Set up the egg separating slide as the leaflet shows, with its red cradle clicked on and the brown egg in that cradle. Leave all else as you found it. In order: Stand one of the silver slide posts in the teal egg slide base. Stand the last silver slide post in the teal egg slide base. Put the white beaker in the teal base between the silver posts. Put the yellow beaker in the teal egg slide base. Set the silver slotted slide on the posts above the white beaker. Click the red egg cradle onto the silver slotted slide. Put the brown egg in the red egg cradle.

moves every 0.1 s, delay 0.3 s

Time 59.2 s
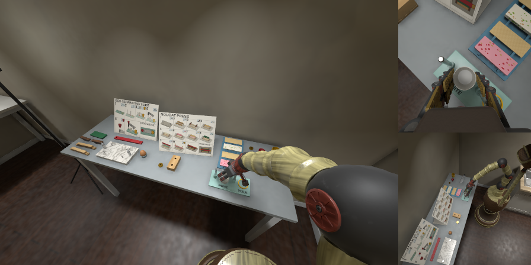C542 R541684358482593531587501549055e552544263

hold
hold
hold
hold
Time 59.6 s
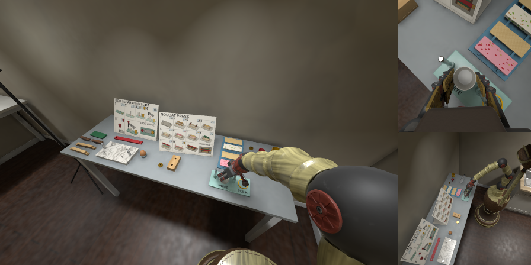C542 R541684357482593531587501549055e552544263

R500499498
hold
hold
hold
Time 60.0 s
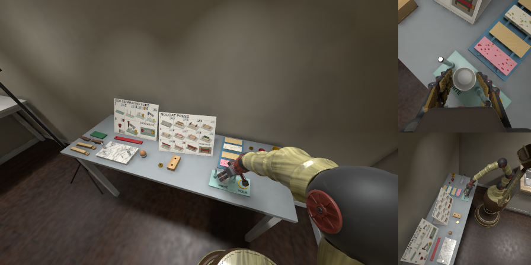C542 R541684357482593531587501549067e552544263

R501497499
R501494499
R501487499
R501480499
R502476500500501500500
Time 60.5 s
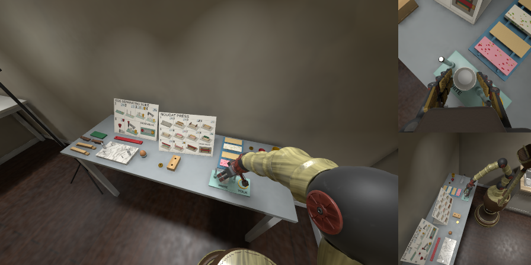C542 R541683357482593531587501549067e552544262

R504477500
R511481504500503499500
R519487509500506499503
R531493516500511500500
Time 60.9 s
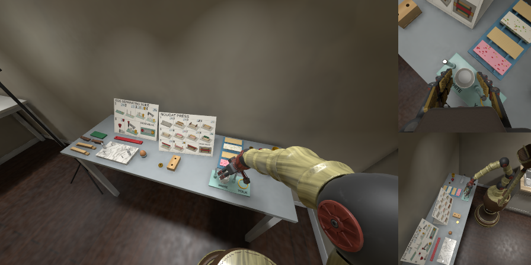C542 R541676358482593532588500548067e552542259

R540497520500514500505
R547498523500516500500
R549498524500516500503
R550498524501516499500
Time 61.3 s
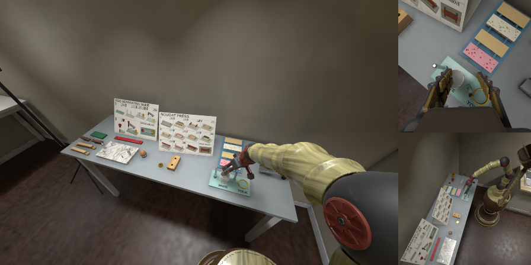C542 R550672362486593533592500539069e553541258

R550498525501516499500
R550498525501515499500
R550499525500515499505
R550499524500515499500
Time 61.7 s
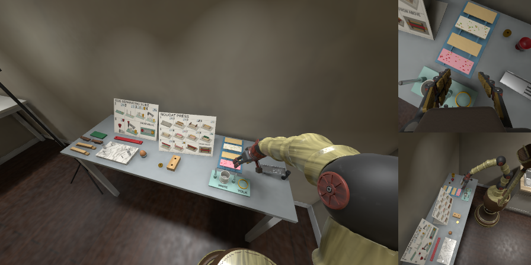C542 R569672372493593535598500518074e557542266

R550498525501514499504
R550498524501514499500
R549499524501514499500
R549498525501513499500
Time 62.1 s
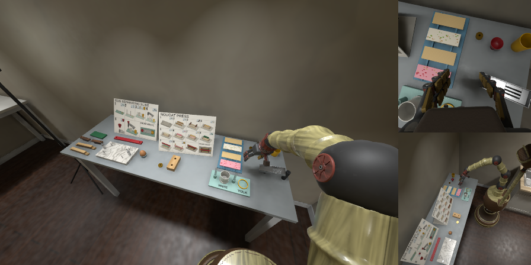C542 R589672382501594535600500498080e563546275

R549499525501512500500
R549499525501512500500
R549500524500512499500
R549500524500512499500
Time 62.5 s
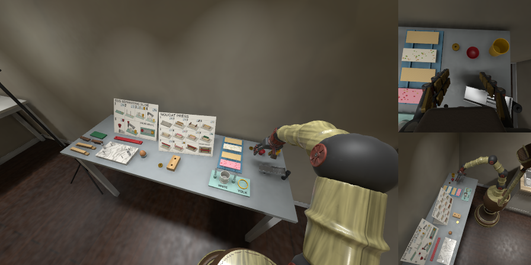C542 R609672393507593535598500480082e570551284

R547500524501511499500
R543501522501510499500
R536501518501508499500
R525501512501506499500
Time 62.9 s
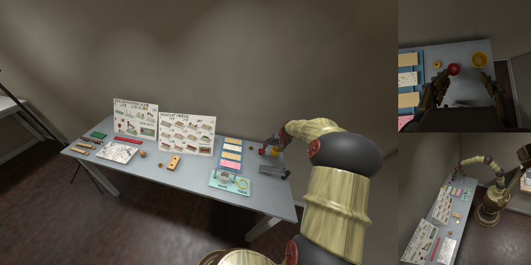C542 R628673403512594533593501464082e579558294

R515500507501504499500
R506499503
hold
hold
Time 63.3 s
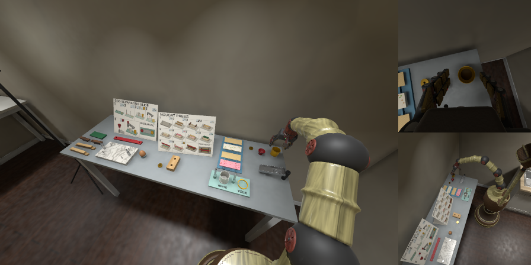C542 R641674409516594532589501455082e585566301

hold
hold
R498498499
R497498499
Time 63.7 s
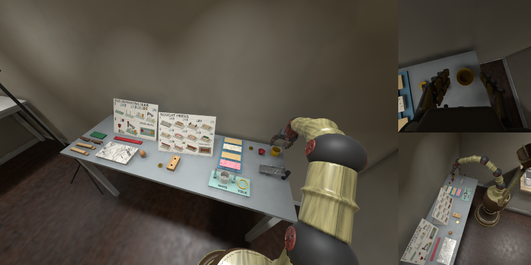C542 R643674410517593532588500453082e587567302

R497498500
hold
hold
hold
R500502498
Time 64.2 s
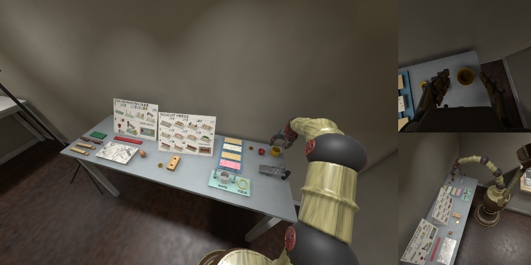C542 R642674410517593532588500453082e586567302

R500508498500500500493
R500518498
R501523498500500500491
R500524498
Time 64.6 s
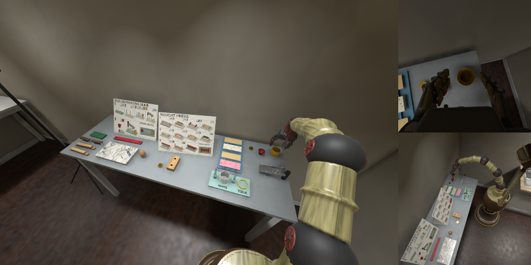C542 R642675410517593532588500453082e586567302

R500520498
R499512498
R499506498
hold
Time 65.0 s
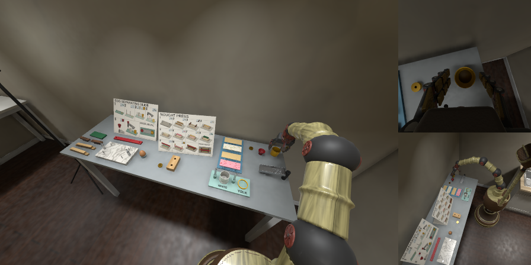C542 R643684410517593532588500453076e588571304

hold
R499498499500500500481
hold
hold
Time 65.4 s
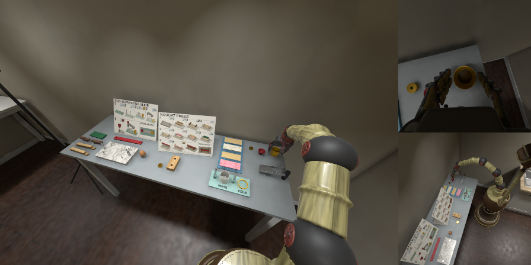C542 R643687410517593532588500453073e588572305

hold
hold
hold
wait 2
R500498499500500500496
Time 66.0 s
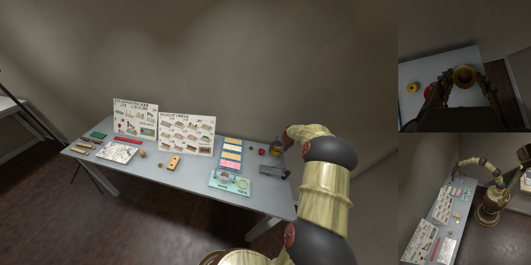C542 R643687410517593532588500453057e588572305

hold
hold
hold
hold
hold
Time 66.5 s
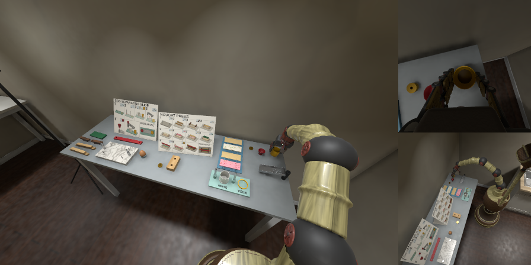C542 R643687410517593532588500453056e588572305

hold
R499496499
R498493499
R497485498500499500500
R494479495500498500500
R488471490500495500500
R480469483500493500500
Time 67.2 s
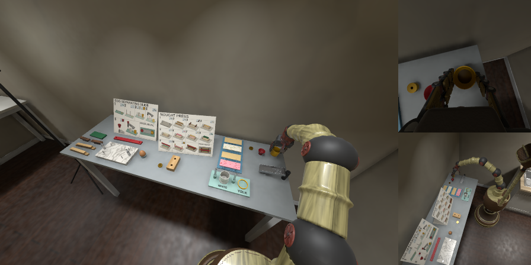C542 R643687409517593532588500453056e588572305

R471468476500490500500
R464472470499488500500
R460478467499487500500
R459484466499487500500
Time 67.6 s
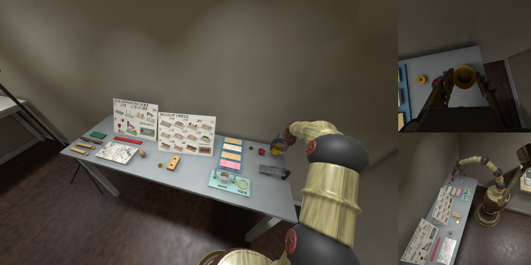C542 R638677406515593533591500459056e585565299

R458489465499487501500
R458492465499487501500
R461494467500487501500
R465496470500488501500
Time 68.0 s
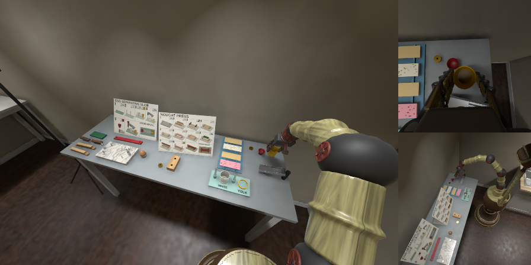C542 R624668394510593535597499475056e577553287

R468498473499489501500
R468500473499489501500
R464502470499488500500
R461502467500486500500
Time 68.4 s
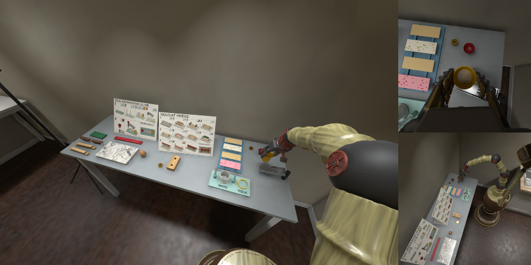C542 R608666382503593537600499492056e569546275

R458504464500485500500
R458506464500484501500
R459510465499484501500
R462513467499484501500
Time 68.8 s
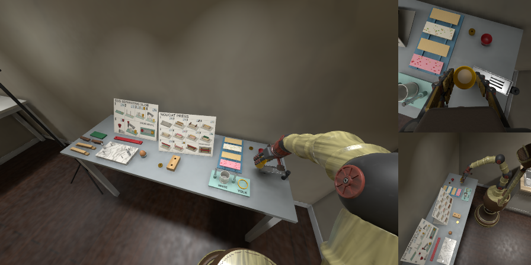C542 R594667370498593536600499509056e563542265

R466517471499485501500
R472518475499487501500
R481516483500491501500
R490511490500494500500
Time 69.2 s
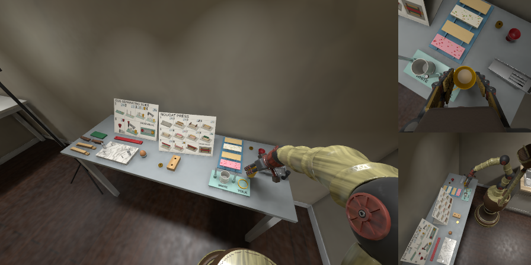C542 R578671357490593535595499530056e558541256

R496505495
R499501497
hold
hold
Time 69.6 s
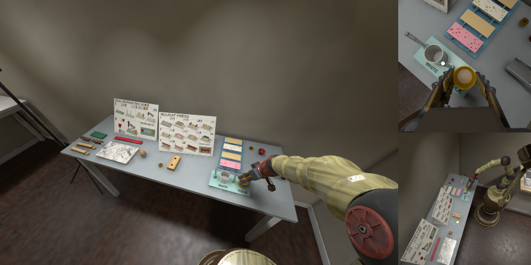C542 R569678350485593533590500543056e557542254

hold
hold
R502499499
hold
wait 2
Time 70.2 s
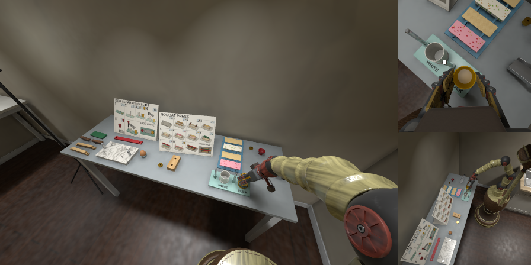C542 R569678349485593532590500544056e557542254

R501499498
R501500498
R501501498
R501502498
R501504498
R501504498
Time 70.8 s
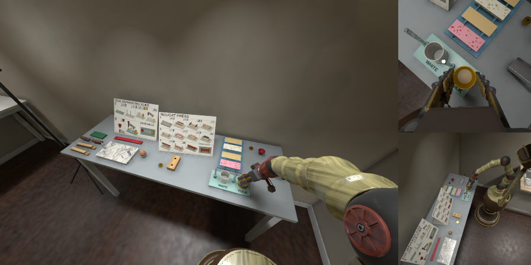C542 R569679349485593532590500544056e557542254

R501504498
R501504499
R501505499
R500504499
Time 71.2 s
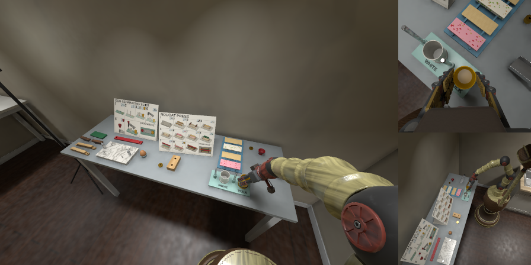C542 R569681349485593532590500544056e558543255

R501503499
R501498499
hold
R501498499
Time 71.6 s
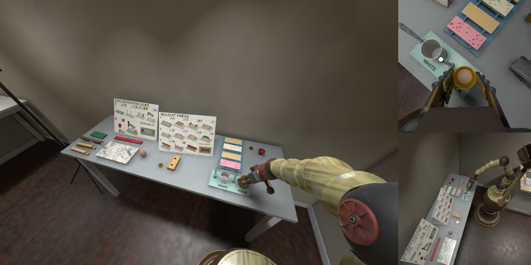C542 R569683349484593532590500544056e558544256

hold
hold
hold
R501499498
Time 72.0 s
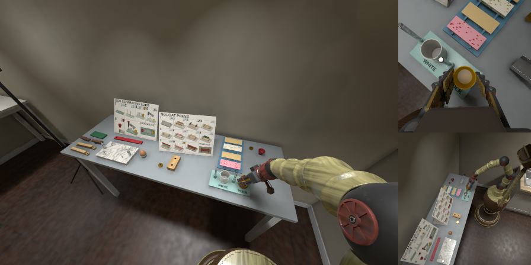C542 R569682349484593532590500544056e558544256

hold
R501500498
R501502499
R501503499
R501504498
R501499499
hold
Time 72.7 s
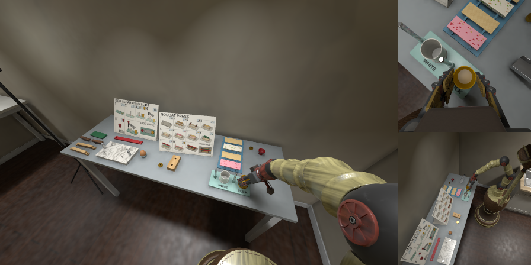C542 R569683349485593532590500544056e558544256

hold
hold
hold
hold
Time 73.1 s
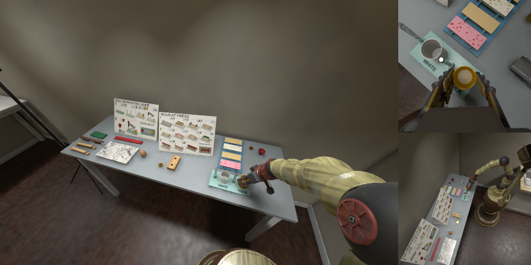C542 R569683349484593532590500544056e558544257

R502498498500500500511
hold
hold
hold
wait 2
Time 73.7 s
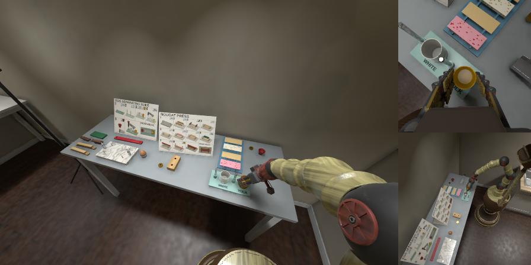C542 R569683349484593532590500544056e558544256

hold
hold
R500496499
R500492499
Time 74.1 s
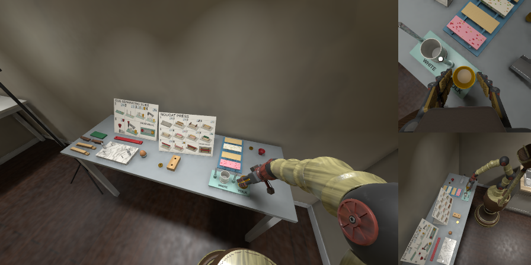C542 R569683349484593532590500544067e558544256

R501485499
R501480499
R501477499
R500477499
R503481500500499500500
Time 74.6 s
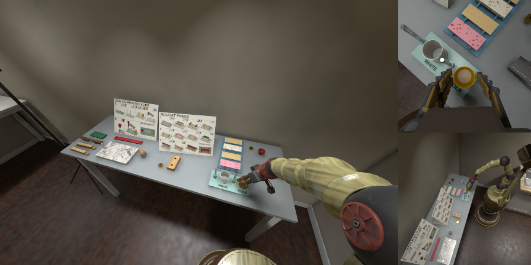C542 R569680349484593532590500544067e557543255

R507486501500498500500
R516493504500495500500
R525497507499492500504
R537499512499489500500
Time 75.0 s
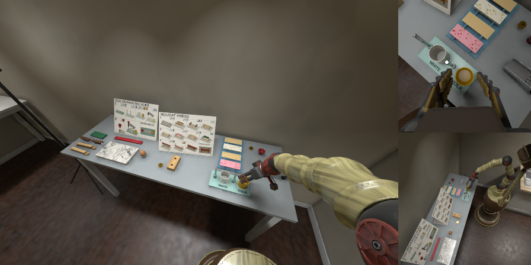C542 R570672349484593532590500544067e556540250

R545499514499486500507
R550499515500484500500
R551499515500483499508
R550499515500483499500
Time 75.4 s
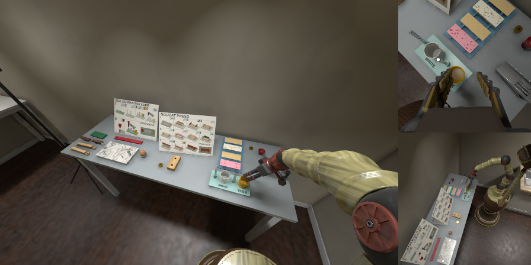C542 R579670352481594529585500553067e560541255

R549499515500482499500
R548499515500482499500
R546499514500483498500
R541499513500485498500
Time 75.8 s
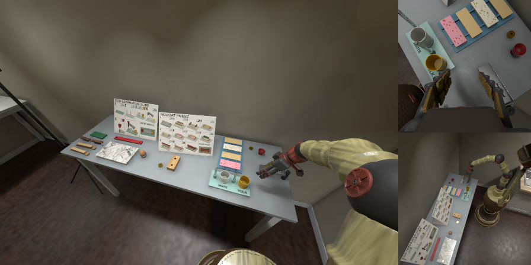C542 R596670357475594524572501570075e571546268

R534499511500487499500
R524498507501491499500
R514498504501494499500
R505498501
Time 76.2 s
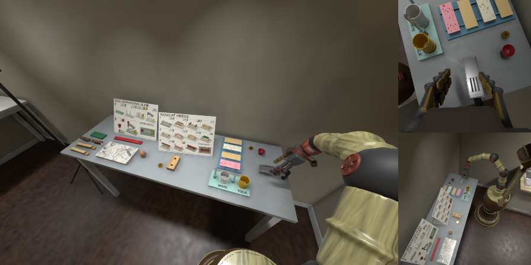C542 R617671364471594516550501586075e583554279

hold
hold
hold
hold
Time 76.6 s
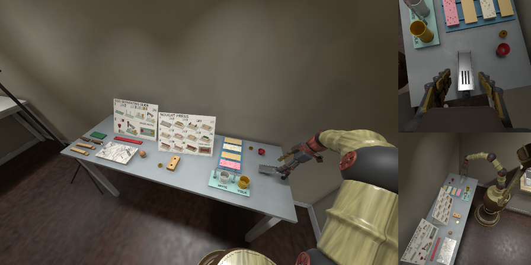C542 R624670366470594513541500591075e588557282

R497498500
hold
hold
hold
R499504499
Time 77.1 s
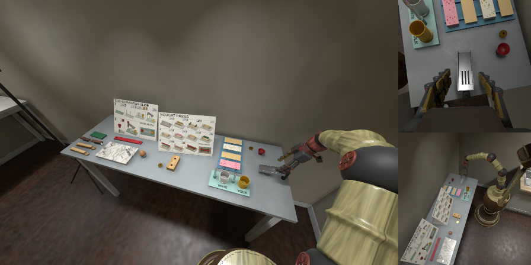C542 R624671367470594514542500591075e588557283

R499510499500500500495
R500521499
R501526500500499500493
R500527500
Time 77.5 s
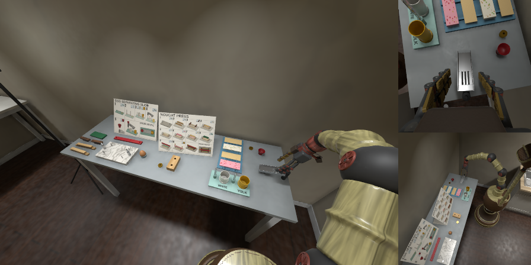C542 R624671367470594514542500591075e588557283

R499523499
R499514499
R499507498500500499500
hold
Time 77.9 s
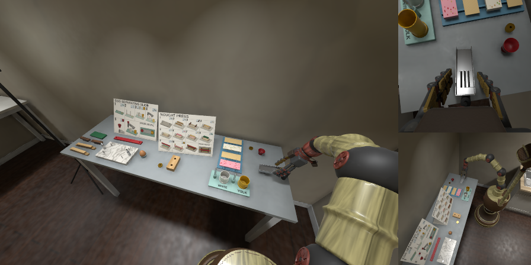C542 R624681367469594513541501591068e591562286

R499500499
hold
R499499500500500500460
R499498499500500500460
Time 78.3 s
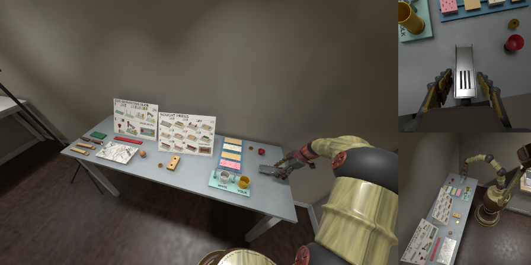C542 R625686367470595513541500591068e592563287

R499498499500500500460
hold
R498498499500500500460
R498498499500500500460
R499498499500500500460
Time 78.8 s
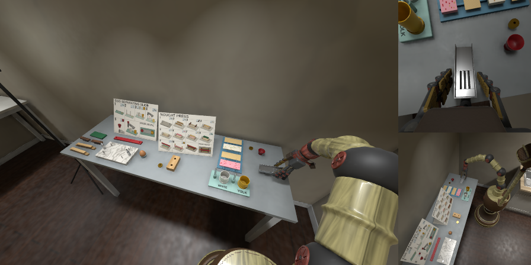C542 R625686367470595513541501591066e592563287

R499498499501500500490
R499498499501500500490
R499498499500500500490
hold
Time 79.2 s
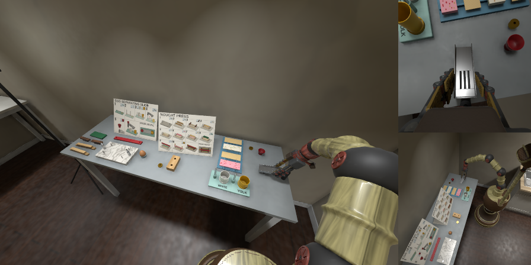C542 R624686367470594513541501591052e592563287

hold
hold
hold
hold
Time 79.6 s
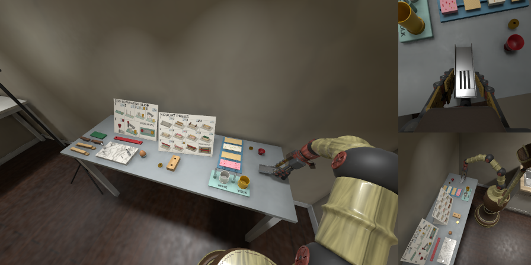C542 R625686367470594513541500591051e592563287

R499496499
R499493499
R498487500500503499500
R497481500500506499500
R494475499500513500500
R492471499500520500500
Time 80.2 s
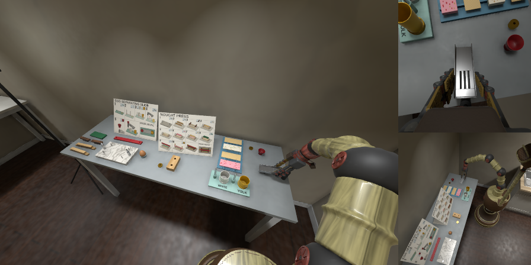C542 R624685366470594513541501591051e592563287

R488470499500526500500
R483470500500529500500
R478472499500531500500
R476474499500532500500
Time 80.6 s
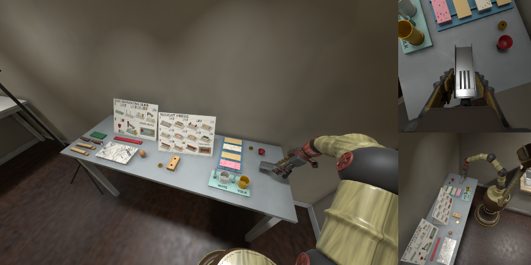C542 R623677366473595518556501583051e587558282

R473477499500532500500
R471479499499532500500
R469480499499532501500
R468482499500532501500
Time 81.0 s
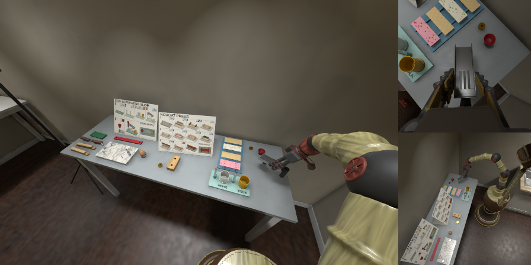C542 R617668367481595527582500557051e576548272

R467484498500532501500
R467485498500532501500
R466486498500532501500
R465487498500533501500
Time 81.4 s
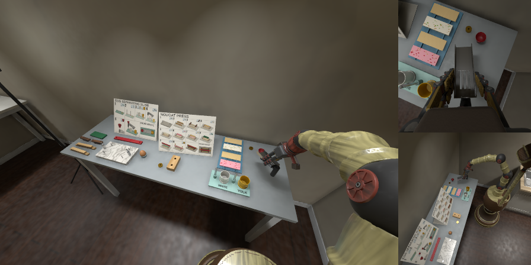C542 R604659367497595532600500510051e565542263

R464490497499533501500
R464490498499533501500
R464492498500533501500
R464492497500533501500
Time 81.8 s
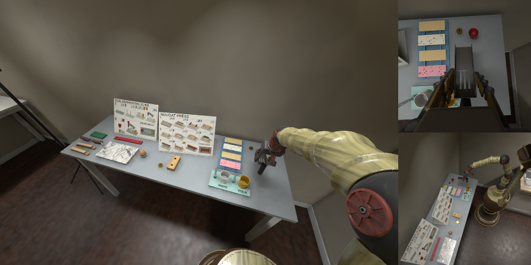C542 R590655367511595531594500466051e557539257

R464493497500533501500
R464494497500533501500
R464496497500533501500
R465497497500532500500
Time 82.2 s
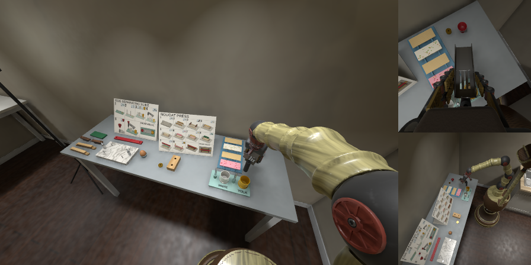C542 R576652366524595522569500427051e552539257

R468496497500528500500
R472497497500525501500
R475498497500523501500
R476501497500522501500
